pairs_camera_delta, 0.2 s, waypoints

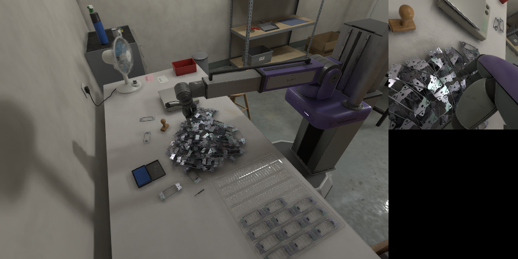R -23 -46 1074, 23 86 46, -2 -46 89, 64, tips 15 -9 122, 15 103 119, 6 36 87, -9 31 78, -18 33 70. Base. Camera 819, -9 -73 -68

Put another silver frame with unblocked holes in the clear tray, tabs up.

position x=-6 y=-1 z=-1 rotation rx=+0.0 ry=-0.2 rz=+0.0 grip=-10 thumb thumb_x=+0 thumb_y=+8 thumb_z=+0 index index_x=+0 index_y=-7 index_z=+2 ring ring_x=+0 ring_y=+0 ring_z=-1 little little_x=+0 little_y=+0 little_z=+1 | base forward=+0 left=+0 turn_left=+0.0
